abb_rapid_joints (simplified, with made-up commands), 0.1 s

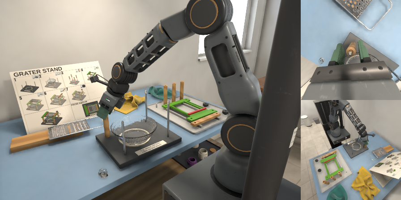R joints -21 17 112 23 24 141, 516 211 981, 39 33 -86, 65 -76 1, 38. Torso joints 472. Base. Camera -163 477 1305, 76 -55 -36, -59 -81 -2
MoveAbsJ [-21.3,16.9,111.7,23.4,24.1,141.2], v10, fine, tool0;
g_MoveTo 38.1;
Set_torso [471.7];
Set_base [0.0,0.0,0.0];

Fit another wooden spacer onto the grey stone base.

MoveAbsJ [-21.3,16.4,111.6,23.0,24.6,141.6], v20, fine, tool0;
